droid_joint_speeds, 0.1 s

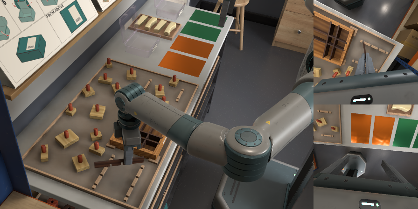R joints 105 45 -84 122 -72 98 -101, 482 -201 261, 0 0 -100, 0 -100 0, 128. L joints 91 73 -97 92 90 -84 -124, 559 560 78, 0 1 -100, -59 81 0, 4. Torso joints 640. Base. Camera 251 1202 953, 25 -70 -66, -91 -40 8

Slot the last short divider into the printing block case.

[0.00, 0.00, 0.00, 0.00, 0.00, 0.00, 0.00, 0.00, -0.04, -0.14, 0.06, 0.11, 0.00, -0.02, 1.42, 1.00, 0.000, 0.000, 0.000, 0.00]
